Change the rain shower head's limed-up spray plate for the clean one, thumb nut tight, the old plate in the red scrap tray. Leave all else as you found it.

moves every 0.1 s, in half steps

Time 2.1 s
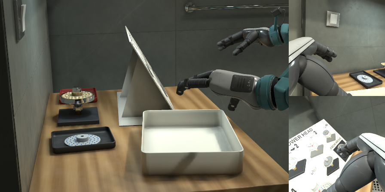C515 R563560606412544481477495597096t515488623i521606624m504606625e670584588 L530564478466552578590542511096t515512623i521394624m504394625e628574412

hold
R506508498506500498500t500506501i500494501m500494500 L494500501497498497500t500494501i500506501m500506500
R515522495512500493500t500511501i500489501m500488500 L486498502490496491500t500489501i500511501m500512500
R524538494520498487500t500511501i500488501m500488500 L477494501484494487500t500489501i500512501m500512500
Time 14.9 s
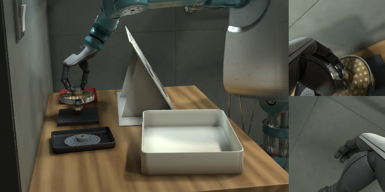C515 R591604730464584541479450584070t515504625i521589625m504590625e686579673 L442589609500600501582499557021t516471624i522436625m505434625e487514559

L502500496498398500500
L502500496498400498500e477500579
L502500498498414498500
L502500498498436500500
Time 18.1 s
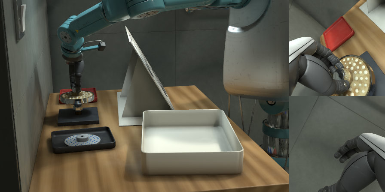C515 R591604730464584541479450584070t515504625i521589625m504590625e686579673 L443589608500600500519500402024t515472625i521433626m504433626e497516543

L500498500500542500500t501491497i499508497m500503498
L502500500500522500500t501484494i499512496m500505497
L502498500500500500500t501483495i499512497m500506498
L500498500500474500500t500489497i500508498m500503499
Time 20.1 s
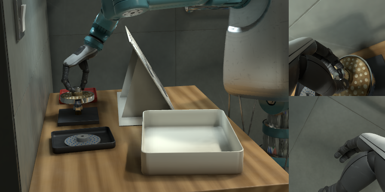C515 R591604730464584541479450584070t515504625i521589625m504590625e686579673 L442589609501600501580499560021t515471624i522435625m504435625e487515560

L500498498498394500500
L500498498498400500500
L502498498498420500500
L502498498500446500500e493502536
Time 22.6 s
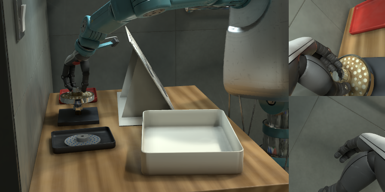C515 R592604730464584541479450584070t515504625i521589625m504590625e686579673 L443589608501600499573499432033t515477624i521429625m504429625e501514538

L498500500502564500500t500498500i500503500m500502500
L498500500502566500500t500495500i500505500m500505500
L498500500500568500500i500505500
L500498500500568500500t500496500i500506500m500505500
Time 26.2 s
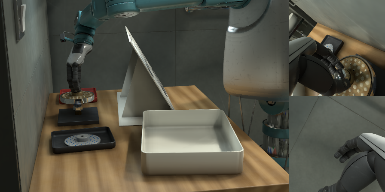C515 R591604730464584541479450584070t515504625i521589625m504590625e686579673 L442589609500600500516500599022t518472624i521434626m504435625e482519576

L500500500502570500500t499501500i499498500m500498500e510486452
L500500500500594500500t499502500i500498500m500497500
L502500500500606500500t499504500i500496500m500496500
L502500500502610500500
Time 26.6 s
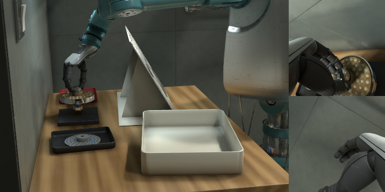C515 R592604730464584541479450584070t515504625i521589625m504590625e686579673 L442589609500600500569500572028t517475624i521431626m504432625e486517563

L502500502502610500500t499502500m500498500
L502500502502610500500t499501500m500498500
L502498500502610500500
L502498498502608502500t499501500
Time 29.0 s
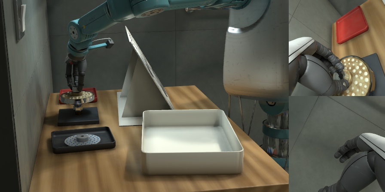C515 R592604730464584541479450584070t515504625i521589625m504590625e686579673 L443589609500600499556499417021t515471624i522435625m504434625e500514539

L500500500500436500500
L500500500500434500500i499512496
L500502500500426500500
L498500500500416500500
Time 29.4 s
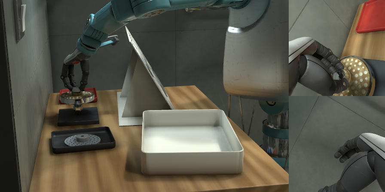C515 R591604730464584541479450584070t515504625i521589625m504590625e686579673 L443589609500600500588500453020t515470624i522435625m504434625e500515539

L498500498500406500500
L498500498500400500500
L498500498498396500500
L498500498498394500500e451502580
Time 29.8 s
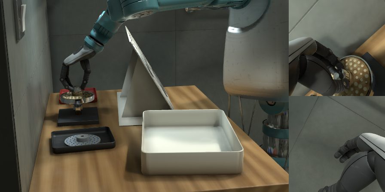C515 R592604730464584541479450584070t515504625i521589625m504590625e686579673 L442588609500600501598500521020t516471624i522436625m504435625e493516549

L500500498498394500500
L500500498498394500500
L500500498500394500500e469504585
L500500498500396500500
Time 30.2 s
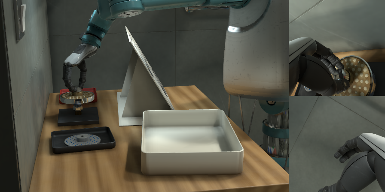C515 R591604730464584541479450584070t515504625i521589625m504590625e686579673 L442589609500600501556499583020t516471624i522436625m504435625e485517567

L500500498498414500500
L502500498498436500500
L502500498500464500500
hold
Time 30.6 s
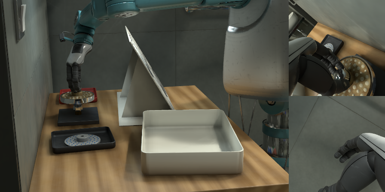C515 R591604730464584541479450584070t515504625i521589625m504590625e686579673 L442588609500600500511500599020t516471624i522436625m504436625e482519577

hold
L502500500500504500500t500485496i499509498m501504498
L502500500500510500500t500494498i499504499m500502499
L502500500500524500500t500501500i500499500m500499500
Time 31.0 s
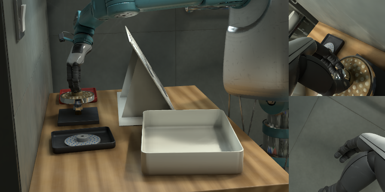C515 R591604730464584541479450584070t515504625i521589625m504590625e686579673 L442588609500600500512500599021t517471624i522435625m504435625e482519577

L502500500500542500500
L502500500502570500500t499501500i500499500m500498500
L500500500502594500500t499502500i500498500m500497500
L500500500500606500500t499504500i500496500m500495500
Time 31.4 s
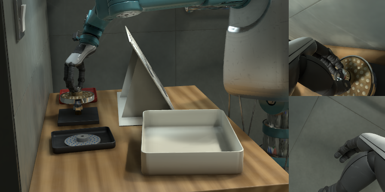C515 R592604730464584541479450584070t515504625i521589625m504590625e686579673 L442589609500600500554500584026t517474624i522433626m504433625e485518567

L502500502500608500500t498505500i500496500
L502500502500608500500t499503500m500497500
L502500500502608500500t499501500i499499500
L502498500502608500500
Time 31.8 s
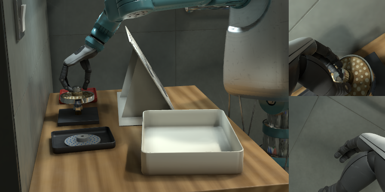C515 R592604730464584541479450584070t515504625i521589625m504590625e686579673 L442589609500600499598500522034t516478624i522429626m504429625e492516550

L502498498502608500500
L500498498502598500500
Re498500500 L500498498502586500500e529500465
L500498500502578500500
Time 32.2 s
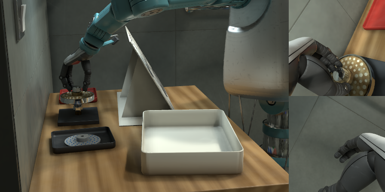C515 R592604730464584541479450584070t515504625i521589625m504590625e686579673 L443589608501600499588499453034t515478624i521429626m504429625e500515539

L498498500502572500500
L498500498502566500500
L498500498502564500500t500498500i500503500m500502500
L498500500500566500500t500495500i500506500m500505500
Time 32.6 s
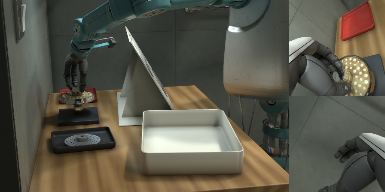C515 R592604730464584541479450584070t515504625i521589625m504590625e686579673 L443589608500600500556499417033t515477624i521430626m504429625e500515539

L498500500500568500500
L500500500500568500500t500496500i500501500m500505500
L502498500502560500500t500496500m500505500
L502498500502548500500i500499499m500499500
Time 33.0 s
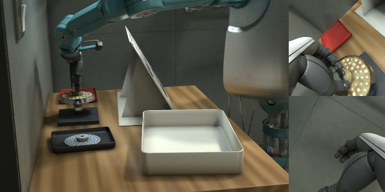C515 R591604730464584541479450584070t515504625i521589625m504590625e686579673 L443588608500600500513500401024t516473624i521432626m504434626e496515544

L502500500500528500500t500499499i500504499m500501499
L500500500500508500500t500492498i500509498m501504498
L500500500500482500500t500489497i500510498m501506498
L500500500498460500500t500488497
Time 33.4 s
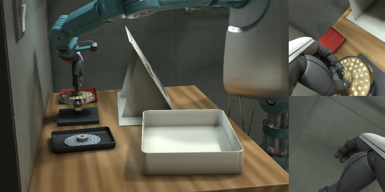C515 R592604730464584541479450584070t515504625i521589625m504590625e686579673 L443589608500600500505500400022t516472624i522435625m504434625e495516546

L500500498498446500500
L500500498500438500500t501487496i499508498m500506498
L500500498500434500500t501486496i499509498m500507498
L500500500500434502500t502484495i499510497
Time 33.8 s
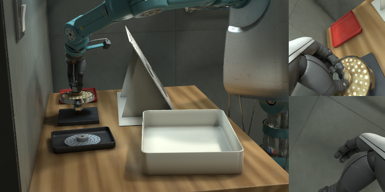C515 R592604730464584541479450584070t515504625i521589625m504590625e686579673 L443589609501600499546499411021t515470624i522435625m504434625e499515540

L500500500500436502500i499511497e512502486
L500500498500436500500
L498500498500432500500m500508497
L498500498500424500500
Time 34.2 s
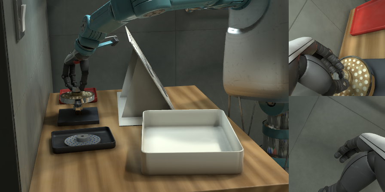C515 R591604730464584541479450584070t515504625i521589625m504590625e686580674 L443588609501600500581500441020t516470624i522435625m504434625e501515538

L498500498500416500500
L498500498498408500500
L498500498498400500500e458504557
L498500498498396500500
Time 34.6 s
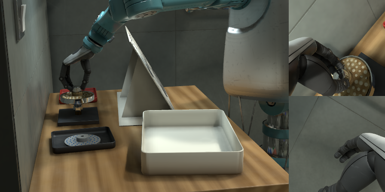C515 R591604731464584541479450584070t515504625i521589625m504590625e686579673 L442588609501600500600499502020t517470624i522435625m504434625e495516545

L498500498500394500500e451502580
L500500498498394500500
L500500498498394500500
L500500496498394500500
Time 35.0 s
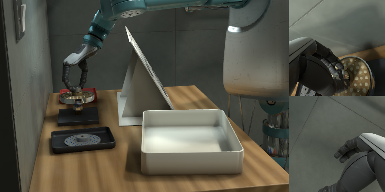C515 R591604730464584541479450584070t515504625i521589625m504590625e686579673 L442588609500600501571500571020t517471624i522436625m504435625e486517562

L500500496498396500500e477506579
L502500498498414500500t499484495m501506498
L502500498500438500500
L502500498500464498500
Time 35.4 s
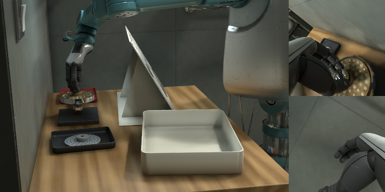C515 R591604730464584541479450584070t515504625i521589625m504590625e686579673 L441588609499600500516500599020t517471624i522436625m504435625e483518576

hold
hold
L504500500500504500500t499486496i499509497m500505498
L504500500500510500500t499494499i499504499m500502499
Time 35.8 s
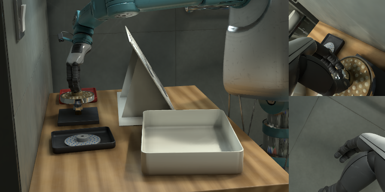C515 R591604730464584541479450584070t515504625i521589625m504590625e686579673 L441588609500600500510500599020t517471624i522436625m504435625e482519577

L502500500500524500500t500501500i500499500m500499500
L502500500502542500500t500501500m500499500
L502500500502570500500t499501500i500499500m500498500
L502500500502594500500t499502500i500498500m500497500
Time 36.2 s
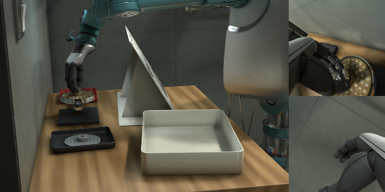C515 R592604730464584541479450584070t515504625i521589625m504590625e686579673 L442588609500600500538500592025t518473624i522434625m504433625e483518571

L502500500500606500500t499504500i500496500m500496500
L502500500500608500500
L502500500502608500500i500497500m500498500
L502500500502608500500t499501500
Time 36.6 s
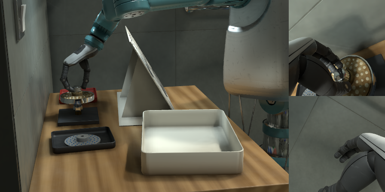C515 R592604730464584541479450584070t515504625i521589625m504590625e686579673 L442589609500600500592500540032t517477624i522430626m504430625e490516554

L502498500502608500500i499499500m500499500
L502498500502606500500
L500498498502598500500t499501500e540496451
L500500498502588500500
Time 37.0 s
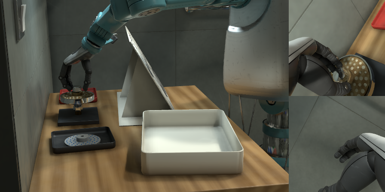C515 R592604730464584541479450584070t515504625i521589625m504590625e686579673 L443589609501600499594499467033t516477624i521429626m504429625e499515540

L498498498502578500500
L498498498502570500500
L498498498502566500500
L498500498502564500500t500498500i500503500m500502500
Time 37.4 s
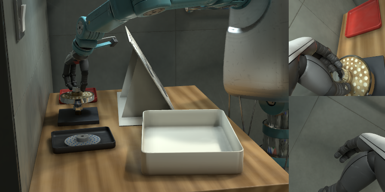C515 R592604730464584541479450584070t515504625i521589625m504590625e686579673 L443588608501600499565499424034t515478624i521429625m504429625e501514538

L498500500500566500500t500495500i500505500m500505500
L498500500500568500500i500506500
L500500500500568500500t500496500i500501500m500505500
L502500500502560500500t500496500m500505500
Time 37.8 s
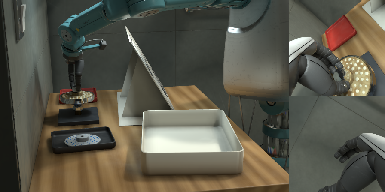C515 R592604730464584541479450584070t515504625i521589625m504590625e686579673 L442588608500600499523499403025t516473624i521432626m504433625e497515543

L502500500502548500500m500500499
L502500500500528500500t499500500i500503499m500501499
L502500500500508500500t500493498i500507498m500504498
L500500500500482500500t501488497i500510498m500506499
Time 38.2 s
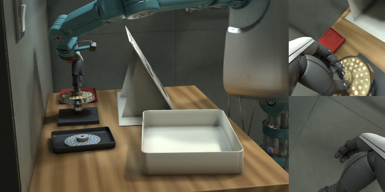C515 R591604730464584541479450584070t515504625i521589625m504590625e686579673 L443588608500600500501500400023t515472624i521434625m504434625e494516546

L500500500498460500500
L500500500498446500500
L500500500500438500500i499507498m501505498
Re500498500 L500500500500434500500t502487496i499508498m501506498e525498471
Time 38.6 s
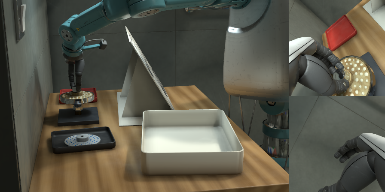C515 R592604730464584541479450584070t515504625i521589625m504590625e686579673 L443588608501600499535499406021t515471624i522435625m504434625e498515541

L502500500500434502500t502485495i499509497
L502500500500436502500t502484495i499511497m500507498
L500500500500436500500
L500500500500432498500m500508497
